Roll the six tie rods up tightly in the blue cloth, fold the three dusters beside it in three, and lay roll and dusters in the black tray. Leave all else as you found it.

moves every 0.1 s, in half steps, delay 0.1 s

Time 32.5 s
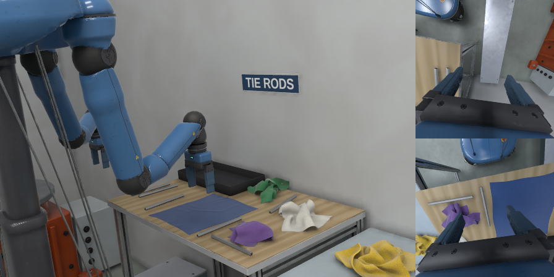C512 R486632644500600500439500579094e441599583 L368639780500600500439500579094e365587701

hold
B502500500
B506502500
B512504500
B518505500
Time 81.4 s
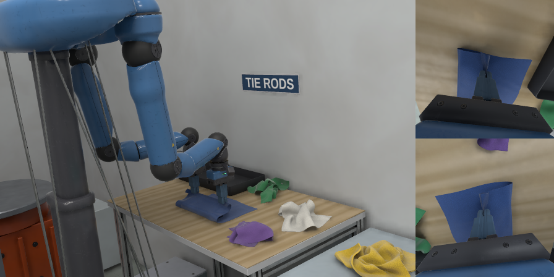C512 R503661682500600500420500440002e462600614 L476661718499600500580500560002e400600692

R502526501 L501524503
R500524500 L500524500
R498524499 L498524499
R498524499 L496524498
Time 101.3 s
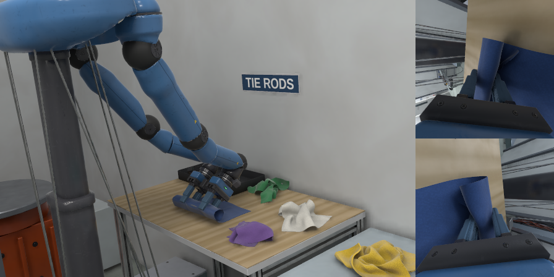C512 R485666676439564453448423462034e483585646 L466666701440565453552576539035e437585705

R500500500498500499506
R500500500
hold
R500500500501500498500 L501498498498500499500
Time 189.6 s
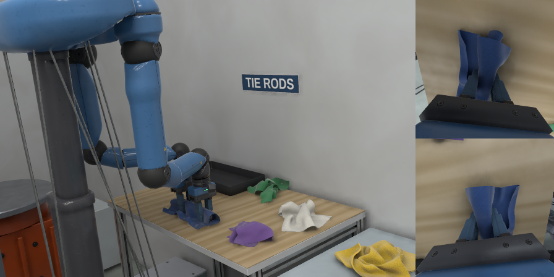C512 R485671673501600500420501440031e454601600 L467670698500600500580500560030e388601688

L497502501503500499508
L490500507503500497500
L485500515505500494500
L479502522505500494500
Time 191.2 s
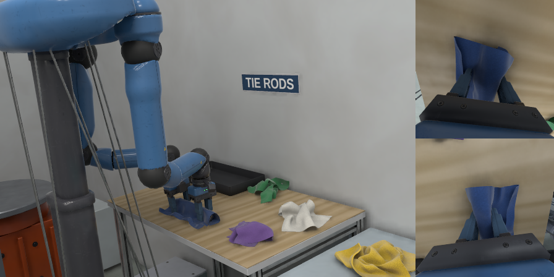C512 R485671674500600500420501440031e454601600 L462671701508599507579490560057e379601687

L497504492500500500506
L497504492
L497504492500500500507
L495504491
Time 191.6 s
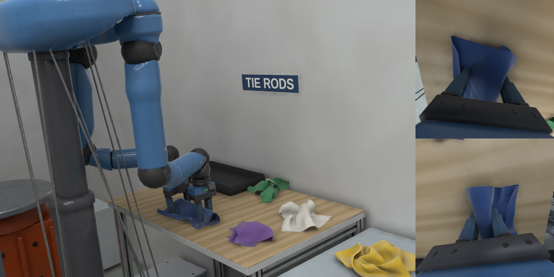C512 R485671674500600500420501440031e454601600 L461671699508599507579490560068e378600687

L495504491500500500506
L497502492
L499504493
hold
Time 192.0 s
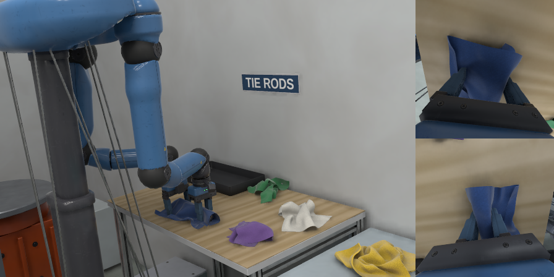C512 R485671674500600500420501440031e454601600 L460671698507600506579490560081e377600687

hold
hold
L498502495501500498506
L497502492501500498512
L497502492
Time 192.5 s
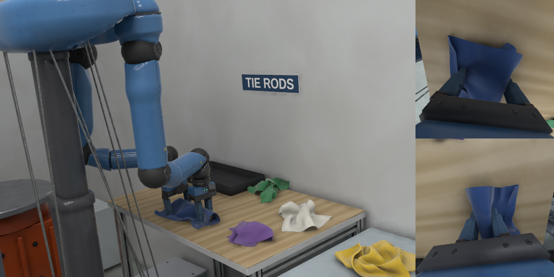C512 R485671674500600500420501440031e454601600 L460671697508599507579490560081e376600687

L497504492
L498504495
L499502497
L501494498499500502500
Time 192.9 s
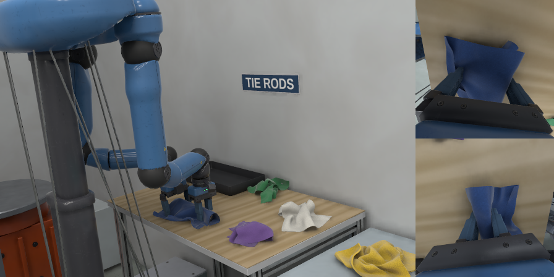C512 R485671674500600500420501440031e454601600 L459671696508599507579490560092e376600687

L500486500498500504492
L504478502497500503500
L506476505497500503490
L509478510498500504486
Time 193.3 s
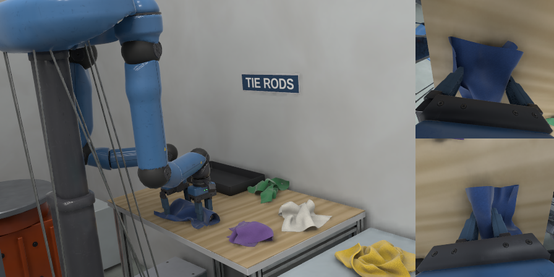C512 R485671673500600500420500440031e454601600 L459668696506600505579492560085e377600687

L509482515498500504474
L508488517497500503500
L508496517496500505491
L510498513498500504500
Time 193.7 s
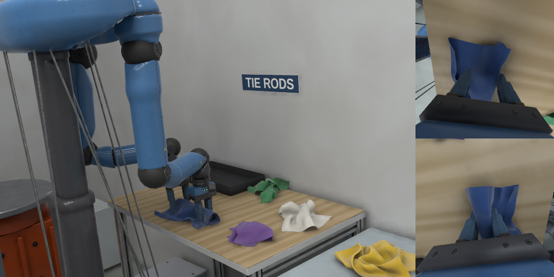C512 R485671674500600500420501440031e454601600 L461664698504600503580495560057e380601687

L509500509502500501492
L508502506
L506502505500500500500
L505504504497500503500
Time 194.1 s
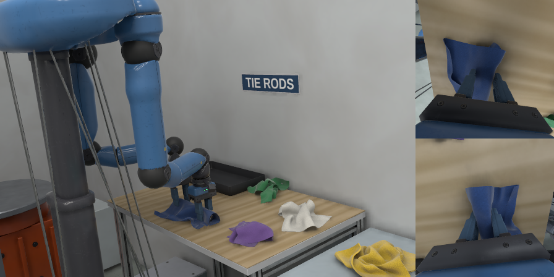C512 R485671674500600500420500440031e454601600 L463664701502600503580496560040e383601687

L504508502496500505500
L502512501
L500516500499500502500
L500516500
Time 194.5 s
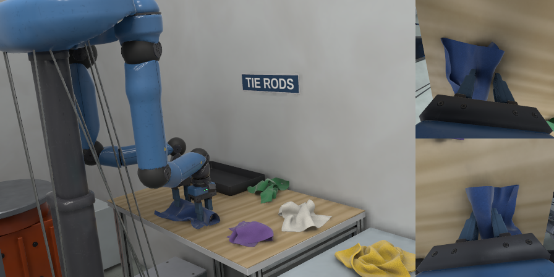C512 R485671674500600500420500440031e454601600 L464666701500600501580499560040e385601687

L500516500
L500514500
L500512500
L502510501500500500497
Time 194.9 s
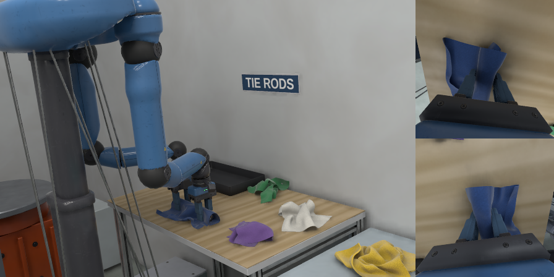C512 R485671674500600500420501440031e454601600 L463669701500600501580500561041e385601687

L502508501500500500504
hold
L502502501
L502500501500500500494
